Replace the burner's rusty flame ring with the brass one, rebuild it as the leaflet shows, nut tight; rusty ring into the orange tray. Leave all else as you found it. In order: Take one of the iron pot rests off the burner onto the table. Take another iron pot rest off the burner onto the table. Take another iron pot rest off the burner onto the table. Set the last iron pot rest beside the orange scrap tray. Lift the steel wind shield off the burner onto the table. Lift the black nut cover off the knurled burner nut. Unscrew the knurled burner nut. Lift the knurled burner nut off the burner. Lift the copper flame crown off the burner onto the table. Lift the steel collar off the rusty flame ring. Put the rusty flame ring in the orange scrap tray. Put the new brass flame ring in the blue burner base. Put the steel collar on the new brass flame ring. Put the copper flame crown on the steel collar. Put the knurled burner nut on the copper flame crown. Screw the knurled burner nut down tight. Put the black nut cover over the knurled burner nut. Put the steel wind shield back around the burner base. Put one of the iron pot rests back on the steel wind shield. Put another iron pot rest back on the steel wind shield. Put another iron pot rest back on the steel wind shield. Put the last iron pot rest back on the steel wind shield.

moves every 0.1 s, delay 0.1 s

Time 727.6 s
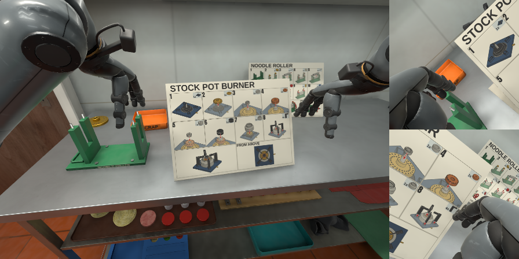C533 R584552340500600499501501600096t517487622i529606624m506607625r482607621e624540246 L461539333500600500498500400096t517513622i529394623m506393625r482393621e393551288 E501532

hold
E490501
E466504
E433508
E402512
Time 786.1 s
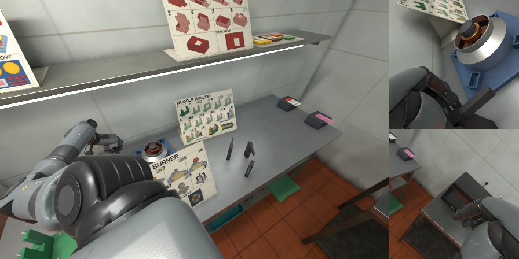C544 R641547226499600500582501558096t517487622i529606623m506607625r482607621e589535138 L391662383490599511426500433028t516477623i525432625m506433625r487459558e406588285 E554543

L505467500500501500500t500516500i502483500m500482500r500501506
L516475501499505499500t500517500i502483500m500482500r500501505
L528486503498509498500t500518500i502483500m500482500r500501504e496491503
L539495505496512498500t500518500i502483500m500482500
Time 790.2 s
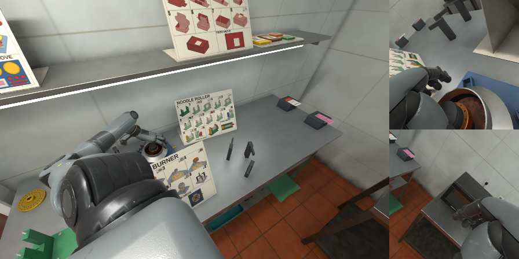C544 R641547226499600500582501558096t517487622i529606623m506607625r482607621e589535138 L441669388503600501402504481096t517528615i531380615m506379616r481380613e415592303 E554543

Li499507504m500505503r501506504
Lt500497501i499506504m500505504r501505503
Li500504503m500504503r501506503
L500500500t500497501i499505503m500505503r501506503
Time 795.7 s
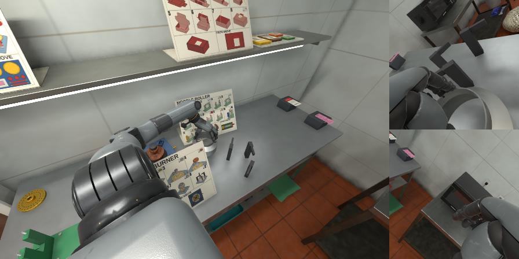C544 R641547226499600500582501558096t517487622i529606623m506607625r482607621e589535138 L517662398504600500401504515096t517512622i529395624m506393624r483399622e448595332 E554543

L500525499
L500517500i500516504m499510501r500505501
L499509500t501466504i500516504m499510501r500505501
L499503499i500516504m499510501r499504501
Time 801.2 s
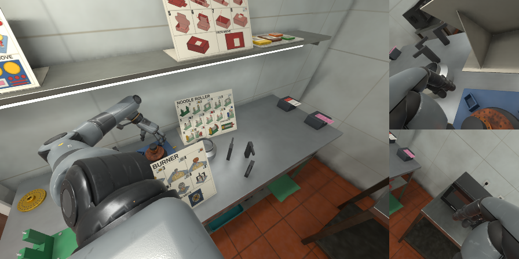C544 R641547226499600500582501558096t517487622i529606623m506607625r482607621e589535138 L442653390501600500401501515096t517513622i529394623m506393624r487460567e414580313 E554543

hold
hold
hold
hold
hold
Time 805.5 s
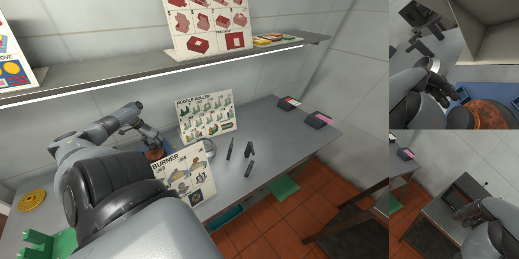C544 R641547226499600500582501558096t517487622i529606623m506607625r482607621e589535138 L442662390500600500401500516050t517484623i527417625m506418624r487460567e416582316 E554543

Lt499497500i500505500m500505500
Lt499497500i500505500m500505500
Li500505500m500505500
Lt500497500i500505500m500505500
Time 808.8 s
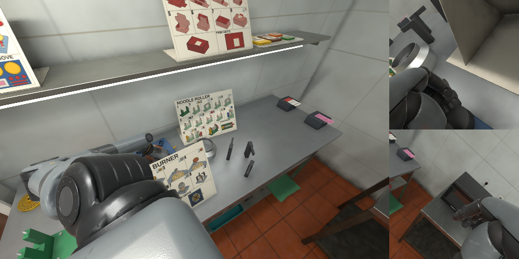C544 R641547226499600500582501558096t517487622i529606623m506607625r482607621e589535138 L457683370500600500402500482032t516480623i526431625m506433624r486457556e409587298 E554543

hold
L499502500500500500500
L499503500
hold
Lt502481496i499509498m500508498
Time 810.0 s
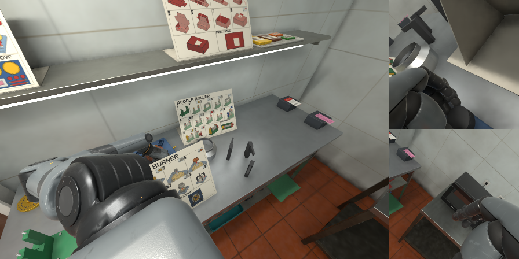C544 R641547226499600500582501558096t517487622i529606623m506607625r482607621e589535138 L457679369500600500402500482040t516484623i526426625m506428624r486457557e407585296 E554543

L500464499t501504500i501493500r500501505
L500465501r500501505e490478498
L499470503500502500500r500501505
L496477506500513500500r500501505
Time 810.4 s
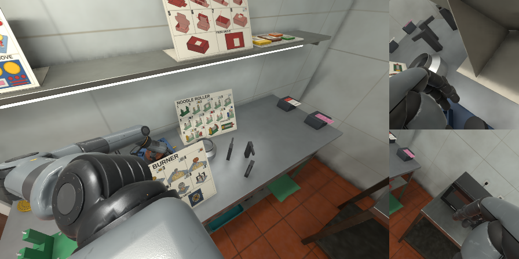C544 R641547226499600500582501558096t517487622i529606623m506607625r482607621e589535139 L457665370500600501402500482052t517488623i527420625m506420624r487459562e403576295 E554543

L494482508499524500500t500499500
L493489511499530500500
L491495513499534500500
L490497513499535500500
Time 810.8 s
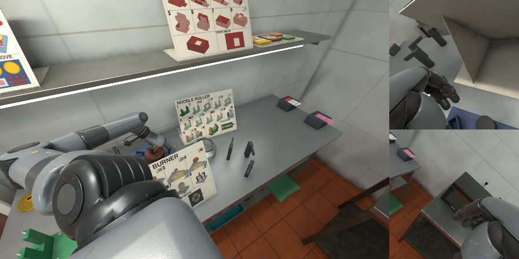C544 R641547226499600500582501558096t517487622i529606623m506607625r482607621e589535138 L454658374500600501403500525051t517487623i527420625m506420624r487459566e408577305 E554543

L491497513499534500500
L491497513499534501500
L490497513499535501500e525496533
L490497513500535501500
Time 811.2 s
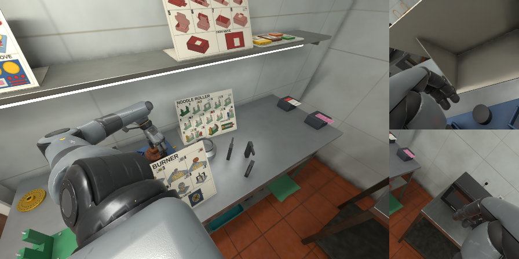C544 R641547226499600500582501558096t517487622i529606623m506607625r482607621e589535138 L450657379500600500424500566051t517487623i527420625m506420624r487459566e418577320 E554543

L490497514500534501500
L490497513499534500500
L490497513499534500500
L490497512500533501500
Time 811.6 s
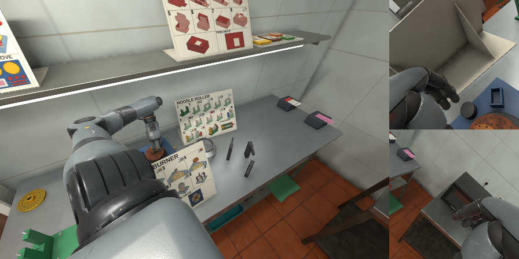C544 R641547226499600500582501558096t517487622i529606623m506607625r482607621e589535138 L445656385501600500473501596051t517487623i527420625m506420624r487459566e428578330 E554543

L491497512500531501500
L493498509500525501500e510493510
L496499506500517501500e505489507
L497499503501509501500
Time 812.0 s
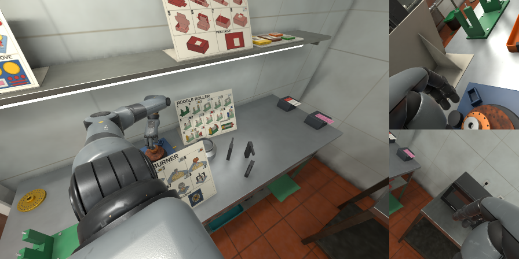C544 R641547226499600500582501558096t517487622i529606623m506607625r482607621e589535138 L442655389500600500508500600051t517487623i527420625m506420624r487459566e432575334 E554543

hold
L500500500500500500500
L500500500
hold
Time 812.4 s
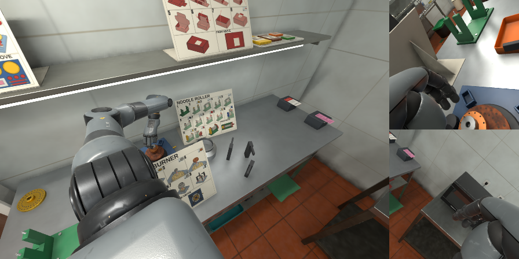C544 R641547226499600500582501558096t517487622i529606623m506607625r482607621e589535138 L442655390500600500513500599051t517487623i527420625m506420624r487459566e433574334 E554543

L500501500t500497500i500503500m500502500
L500508500t500495500i500505500m500505500
L501514500
L500516500t500496500i500505500m500505500
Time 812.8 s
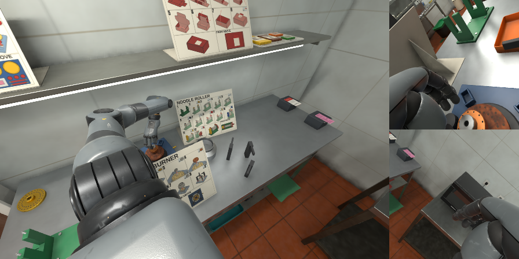C544 R641547226499600500582501558096t517487622i529606623m506607625r482607621e589535138 L442658390500600500513500599043t517483623i526424625m506424624r487459566e434577334 E554543

L500515500t500496500i500505500m500505500
L500513500
L500511500t499500500i500499500m500499500
L500507500t500494499i500503499m500502499
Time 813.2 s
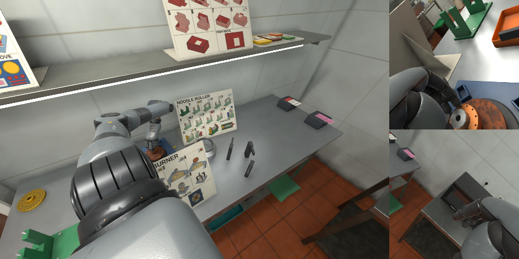C544 R641547226499600500582501558096t517487622i529606623m506607625r482607621e589535138 L442664390500600500513500599037t517480623i526427625m506427624r487459566e437580335 E554543

Lt500499500i500501500m500501500
Lt501496500i500503500m500502500
Lt500497500i500503500m500502500r500500498
L500501500
L500503500t500502500i500501500m500499501r500500501
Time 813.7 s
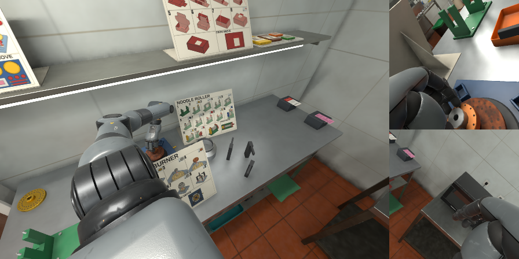C544 R641547226499600500582501558096t517487622i529606623m506607625r482607621e589535139 L442664390500600500513500599031t517476623i526428625m506430624r487459565e437581335 E554543

L500505501
L500505500
Lt500503501m500498501
Lm500497501
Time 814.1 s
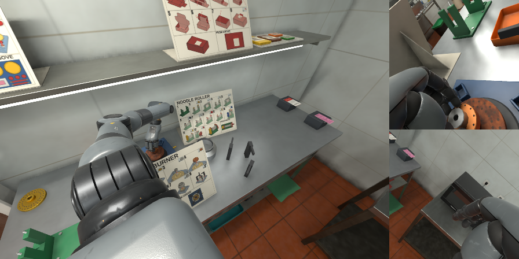C544 R641547226499600500582501558096t517487622i529606623m506607625r482607621e589535139 L442664390500600500513500599031t517477623i526428625m506430624r487459567e438581336 E554543

hold
Lt499504501m500496502
L500501500
L500497500
L500497501t500501500
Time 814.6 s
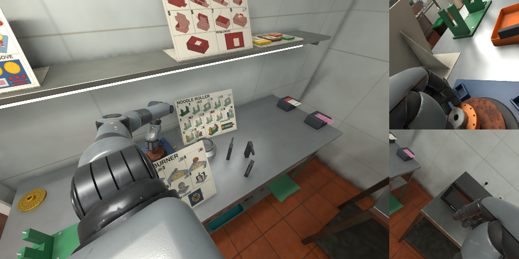C544 R641547226499600500582501558096t517487622i529606623m506607625r482607621e589535139 L442664390500600500513500599035t517479624i526428625m506428625r487459567e437580335 E554543

Lt500499500
Lm500501499
Lm500502499
hold
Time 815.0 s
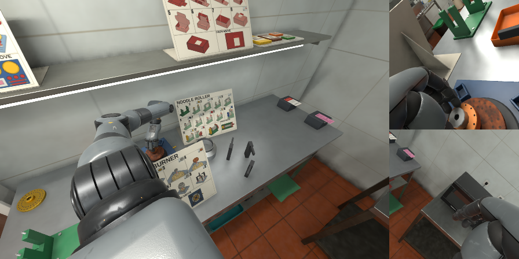C544 R641547226499600500582501558096t517487622i529606623m506607625r482607621e589535138 L442663390500600500513500599035t517479624i526429625m506427625r487459567e437580335 E554543

hold
Le501507497
Lt500496500i500502500m500502500e501511495
L499500499t500493500i500505500m500505500
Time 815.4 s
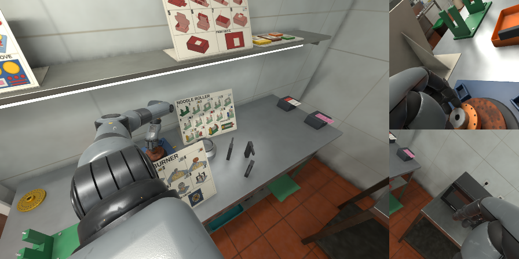C544 R641547226499600500582501558096t517487622i529606623m506607625r482607621e589535138 L442664390500600500513500599034t517479624i526429625m506428625r487459567e437583333 E554543

Lm500505500e501506497
L500499500500499500500t500494500i500505500m500505500
Lt500499500i500505500m500506500
Lt500499499i500501500m500505500
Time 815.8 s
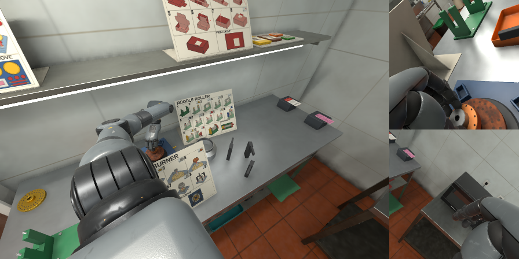C544 R641547226499600500582501558096t517487622i529606623m506607625r482607621e589535138 L442664390500600500512500599024t516473624i525433625m506434625r487459567e437585333 E554543

L500500500500499500500t501493498i500503499m500502499
Lt503475492i499511497m500509496r500500498
L500501500500498500500t505460483i498519493m500516491r500500497
L500500500500496500500t507454477i498523491m500521489
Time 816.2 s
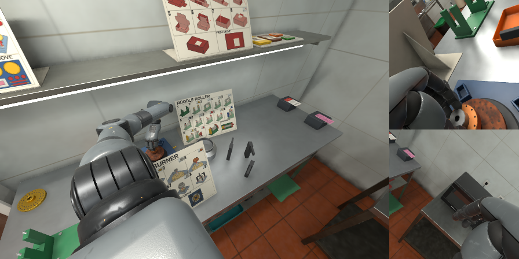C544 R641547226499600500582501558096t517487622i529606623m506607625r482607621e589535138 L442664390500600500511500599020t516472624i525434625m506436625r487459566e438585333 E554543

L500500499500495500500i498523491r500500497
L500500499500491500500t507461481i498521492m500518491r500500497
L499500499501486500500t507467486i499518494m500515494
L499500499501472500500t508463482i498520492m500517492r500500497
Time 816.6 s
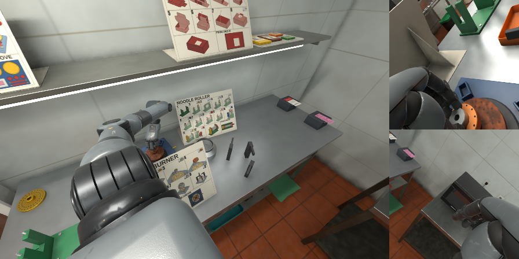C544 R641547226499600500582501558096t517487622i529606623m506607625r482607621e589535138 L442664390500600500499500600018t515470623i525434625m506437624r487459562e438585333 E554543

L499500499500457500500t509459479i498523491m500519491
L499500499500450500500t509457478m500519490r500500497
L499500499501449500500t509457477
L499500499501448500500r500499497
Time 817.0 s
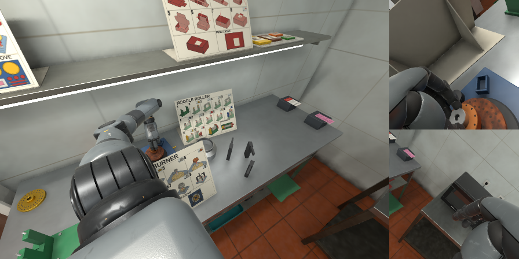C544 R641547226499600500582501558096t517487622i529606623m506607625r482607621e589535138 L442664390499600500440499580018t515470623i525435624m506437624r487459559e432586328 E554543

L499500498501448499500
L500500498501448499500e462503457
L500501498501448500500i498523491r500499499
L500501498501448500500
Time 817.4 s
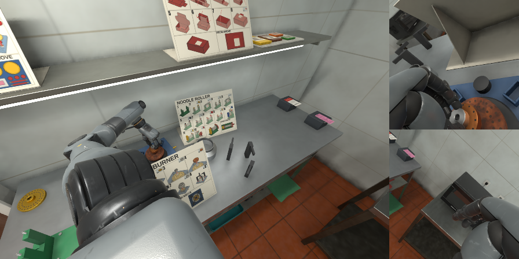C544 R641547226499600500582501558096t517487622i529606623m506607625r482607621e589535138 L442664390499600500400499504018t515470623i525435624m506437624r487458557e416588311 E554543

L500501498501448500500
L500501498501450500500
L501501498501453499500e489506460
L501501498501460499500e497513466
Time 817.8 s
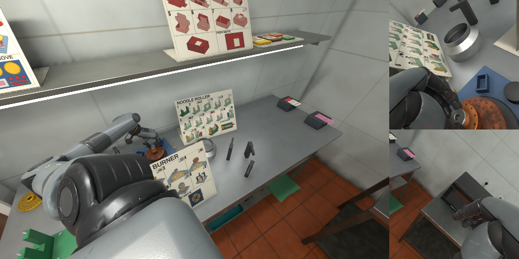C544 R641547226499600500582501558096t517487622i529606623m506607625r482607621e589535138 L441664390499600500419499441018t515470623i525434625m506437624r486458556e408589292 E554543

L502500499501472500500
L502500499501484500500
L502500500501493500500
hold
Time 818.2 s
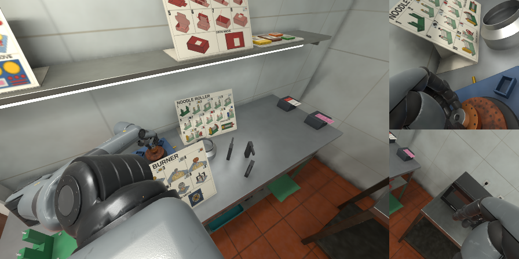C544 R641547226499600500582501558096t517487622i529606623m506607625r482607621e589535138 L441663389500600500446500416017t515469623i525434625m506437624r486458556e409592285 E554543

hold
hold
L501500499500501500500t505477492i499513496m500510496
L501499498500502500500t500499500i500501500m500501500
L501499499500504500500t500501500i500499500m500499500
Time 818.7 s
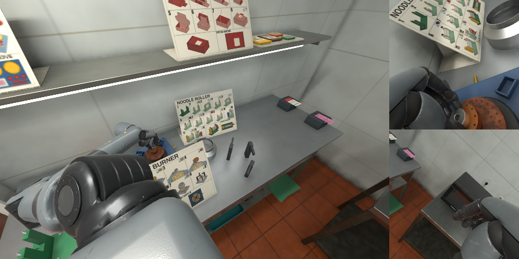C544 R641547226499600500582501558096t517487622i529606623m506607625r482607621e589535138 L442663389500600501446501416018t516470623i525434625m506437624r486458556e408592285 E554543

L501500499499506500500t500501500i500499500m500499500
L500500498499510500500t500501499i500498499m500498499
L500500499500516501500t500502500i500498500m500498500
L499500500500528501500t501508500i501493500m500493500r500501504
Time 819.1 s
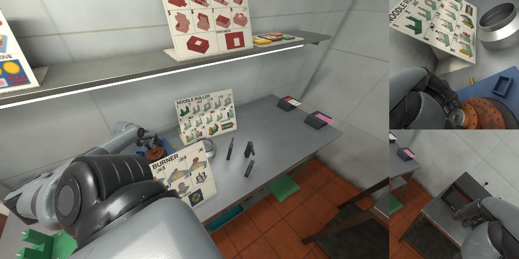C544 R641547226499600500582501558096t517487622i529606623m506607625r482607621e589535138 L442663389500600500433500426024t515473623i526431624m506433624r486458556e407589289 E554543

L499500501499540500500t501506500m500492500r500502506
L500499502499547499500m500492500r500503507
L500499503499550499500i500500499m500498500r500501506
L500499502499552500500t501500500i500503500m500502500r500500504
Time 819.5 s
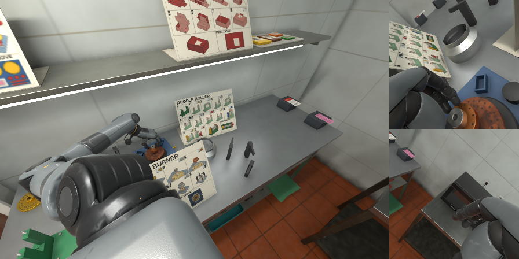C544 R641547226499600500582501558096t517487622i529606623m506607625r482607621e589535138 L441663389500600501401500485037t516479623i526425625m506425624r487460564e413588305 E554543

L501499502499552500500r500499503
L501499502499552501500
L501499501499552501500i500501500r500500501
L500499500499551501500
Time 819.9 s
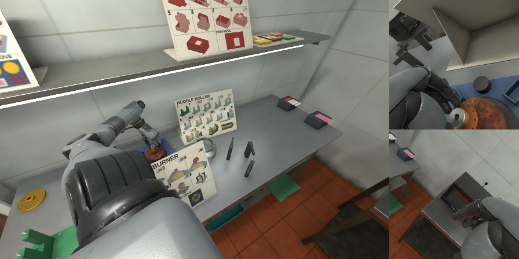C544 R641547226499600500582501558096t517487622i529606623m506607625r482607621e589535138 L442663390501600501414500551034t517479623i526428625m506428624r487459566e428586325 E554543

L500499501499551502500
L500499501499552502500
L501499501499552502500
L501500499500542502500e501492506
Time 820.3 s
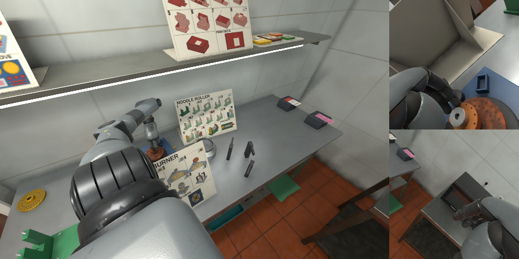C544 R641547226499600500582501558096t517487622i529606623m506607625r482607621e589535138 L442663390501600500476500597034t517479623i526428625m506428624r487460567e438585333 E554543

L500500497500528501500
L499500497499515501500
hold
hold
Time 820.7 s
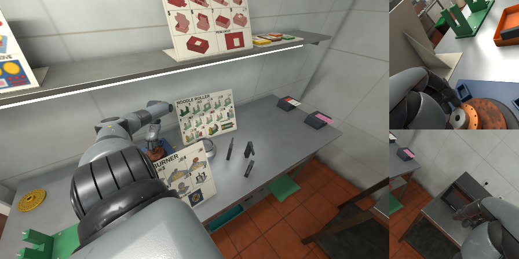C544 R641547226499600500582501558096t517487622i529606623m506607625r482607621e589535138 L442663390500600500513500599034t517479623i526428625m506428624r487460567e437583334 E554543

hold
L500500501501499500500i500501500m500501500
L500500501501498500500t500496500i500505500m500505500
L499500500500497500500
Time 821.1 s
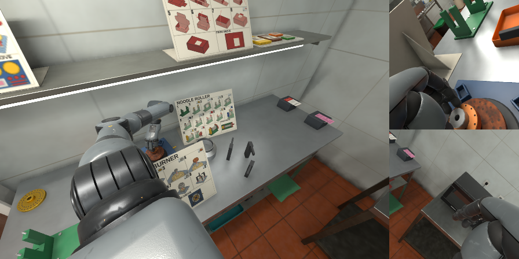C544 R641547226499600500582501558096t517487622i529606623m506607625r482607621e589535138 L442663390500600500512500599034t517479623i526429625m506429624r487460567e437583333 E554543

L500500500500495500500t500496500i500505500m500505500
L500500500500490500500t500496500i500499500m500505500
L500500501500483500500i500499500m500505500
L500500501500468500500t500496500m500505500
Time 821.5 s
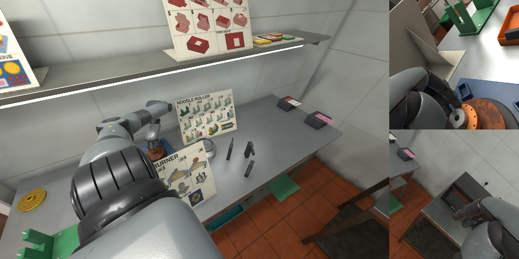C544 R641547226499600500582501558096t517487622i529606623m506607625r482607621e589535138 L442663390500600500499500600024t517474623i525432625m506435625r487460567e438584334 E554543

L499500500501455500500t500496500m500499500
L498501499501450500500t500501500i500501500m500501499
L498500499500448500500t502489497i499507498m500507497r500500499e471496480
L498500499501448499500t503476492i499513496m500513495r500500497
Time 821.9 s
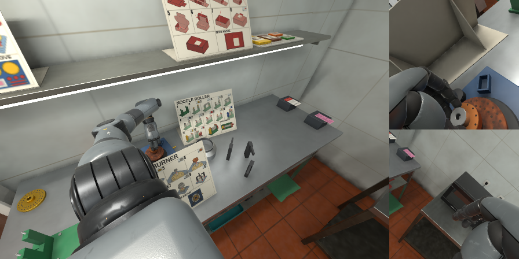C544 R641547226499600500582501558096t517487622i529606623m506607625r482607621e588535138 L442664390499600500437499578024t516473624i526431625m506435624r487460567e430584329 E554543

L499499499501448499500t504468487i499517495m500516493
L500499498501448499500m500514494r500500497
L500499498501448500500t505469487r500500497
L500499498501448500500e466491455
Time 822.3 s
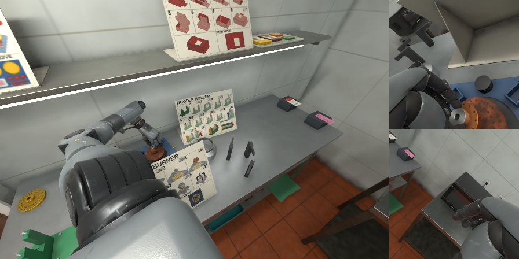C544 R641547226499600500582501558096t517487622i529606623m506607625r482607621e589535138 L442664390499600500400499510017t515470623i525434624m506439624r487460563e414583312 E554543

L501499498501449500500i499515495m500514493r500500497
L501499498501455499500m500515493r500500497
L501500498501462499500
L502500498501466500500t507470487r500499497e490491481
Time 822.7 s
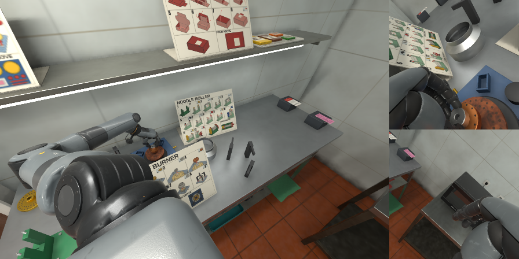C544 R641547226499600500582501558096t517487622i529606623m506607625r482607621e589535138 L441663390500600499423499436017t515470623i525434624m506438624r487460559e404576298 E554543

L503499498501472500500
L503499499501480499500
L503499499501490500500
L504499499501497500500r500499499
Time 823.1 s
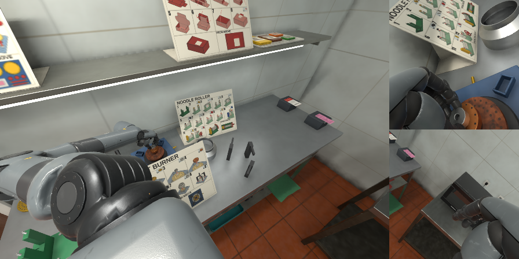C544 R641547226499600500582501558096t517487622i529606623m506607625r482607621e589535138 L441664389500600500446500416017t516470623i525434624m506439624r487459557e403578292 E554543

hold
hold
L502499498500502500500t503484495i499508498m500508497
L501498498500503500500t500499500i500501500m500501500r500501501
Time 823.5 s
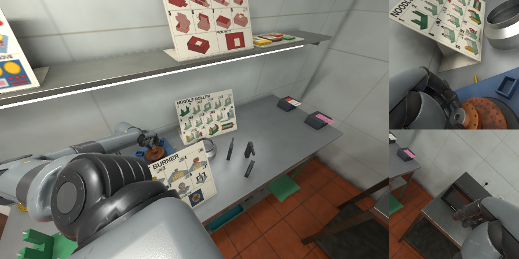C544 R641547226499600500582501558096t517487622i529606623m506607625r482607621e589535138 L441664389500600500447500415017t515470623i525434624m506439624r486458556e403578292 E554543

L501498498500504500500t500501500i500499500m500499500
L502499498500505500500t500501500i500499500m500498500
L501499498499510501500t500501500i500498500e501498505
L500499498499517501500t500502500i500498500m500498500e503504506
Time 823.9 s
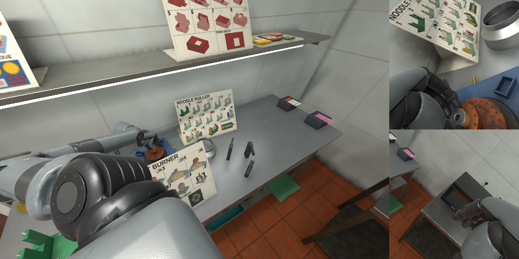C544 R641547226499600500582501558096t517487622i529606623m506607625r482607621e589535138 L441664389500600500441500419022t515472623i525432625m506436625r487459557e403576294 E554543

L500500500499525500500t501506500i501494500m500492500r500501503e507511509
L499500500499533500500i501493499m500491499r500501505e513521513
L500499501500539500500i501495500m500492499r500501506
L500500501499545500500i500499500m500497500r500500506
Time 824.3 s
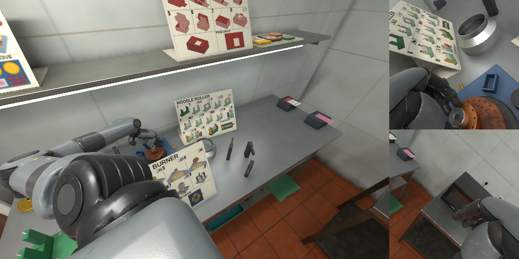C544 R641547226499600500582501558096t517487622i529606623m506607625r482607621e589535138 L441663389500600500413500451034t516477623i526425624m506428624r487460561e408583300 E554543

L500500502499550500500i500503500m500501500
L500500503499551500500i500504500r500500503
L500499503499552501500m500502500
L500499502499552501500e539495546
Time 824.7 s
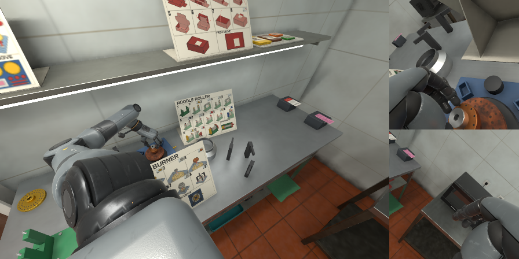C544 R641547226499600500582501558096t517487622i529606623m506607625r482607621e589535138 L442664390501600501406500533034t516478623i526428624m506428624r487460566e421585319 E554543

L500499501499551501500i500501500
L499499501499551502500
L500499501499552502500
L500499501500552502500
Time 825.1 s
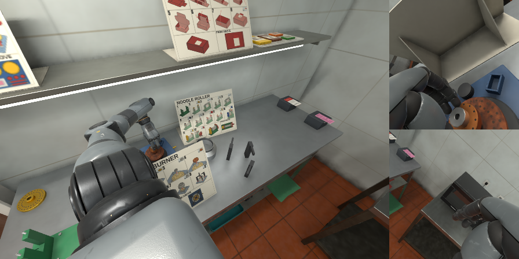C544 R641547226499600500582501558096t517487622i529606623m506607625r482607621e589535138 L442663390502600500448501586034t516478623i526428624m506428624r487460566e437584333 E554543

L500499500500548502500
L499499499500535502500
L499500498500521502500
L499500498500510501500
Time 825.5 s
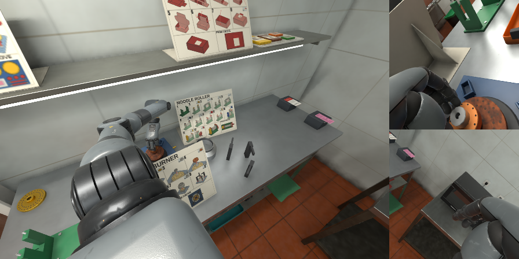C544 R641547226499600500582501558096t517487622i529606623m506607625r482607621e589535138 L442663390501600500507500600034t516478623i526428624m506429624r487460566e437584333 E554543

hold
L500500501
hold
hold
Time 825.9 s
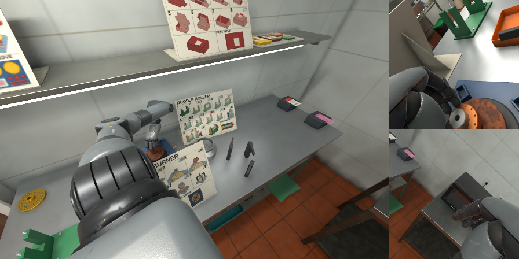C544 R641547226499600500582501558096t517487622i529606623m506607625r482607621e589535138 L442663390500600500513500599034t516478623i526428624m506429624r487460566e437584333 E554543

L500500500500499500500t501497500i500503500m500503500
L500500500500497500500t501496500i500504500m500504500
L500500500500496500500i500504500m500504500
L500501500500495500500t500497500i500504500m500504500
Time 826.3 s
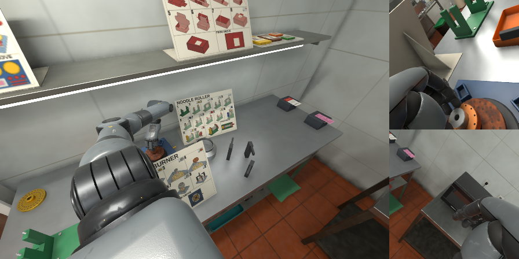C544 R641547226499600500582501558096t517487622i529606623m506607625r482607621e589535138 L442663390500600500510500600028t517476623i526431624m506431624r487460566e438584334 E554543

L500501500500490500500t500497500i500499500m500504500
L500500500501483500500m500504500
L500500501501469500500t500497500m500499500
L499500500500456500500t500497500m500499500e493498497
